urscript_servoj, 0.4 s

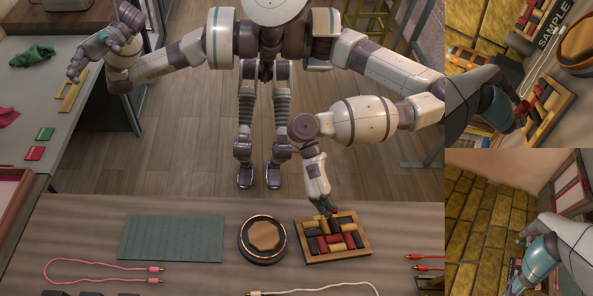R joints 40 63 54 143 53 -83 144, 526 -486 456, 91 37 15, 40 -86 -32, 119, tips 21 -14 152, 30 130 154, 6 130 155. L joints 134 44 -96 125 40 -103 69, 732 183 105, 19 49 -85, -97 -1 -23, 8, tips 21 -38 153, 24 -77 155, 9 -56 78. Torso joints 287. Base. Camera 1211 -49 981, -61 -9 -78, -10 99 -4
servoj([0.6977, 1.1050, 0.9460, 2.5018, 0.9330, -1.4500, 2.5123]) # right
rq_move(0) # right
set_thumb([0.021, -0.014, 0.152]) # right
set_index([0.030, 0.130, 0.154]) # right
set_middle([0.006, 0.130, 0.155]) # right
servoj([2.3391, 0.7712, -1.6754, 2.1764, 0.6896, -1.8024, 1.1958]) # left
rq_move(238) # left
set_thumb([0.021, -0.038, 0.153]) # left
set_index([0.024, -0.077, 0.155]) # left
set_middle([0.009, -0.056, 0.078]) # left
set_torso([0.287])
set_base([0.000, 0.000, 0.0000])

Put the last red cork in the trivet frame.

servoj([0.6958, 1.1020, 0.9460, 2.5032, 0.9320, -1.4510, 2.5113]) # right
servoj([2.2963, 0.8334, -1.7055, 2.1671, 0.6536, -1.8935, 1.3114]) # left
rq_move(255) # left
set_thumb([0.022, -0.046, 0.151]) # left
set_index([0.025, -0.069, 0.153]) # left
set_base([0.000, 0.000, -0.0001])
